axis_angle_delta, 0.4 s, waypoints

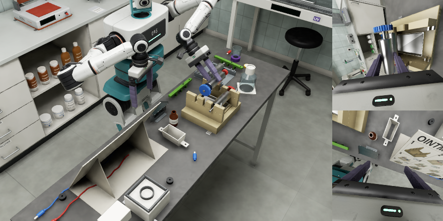R 320 -321 224, 0 0 -100, 18 -98 0, 128. L 511 -2 194, 74 -3 -67, -67 3 -74, 43. Base. Camera 1046 -1166 1122, -43 61 -66, 82 58 0

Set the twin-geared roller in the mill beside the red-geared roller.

right position: 0.0 0.0 0.1; rotation: 0.39 -0.52 0.76 0.2
left position: 0.4 -1.3 -1.9; rotation: -0.16 -0.99 0.05 0.9; gripper: 3.3
base: -0.1 0.0 0.0
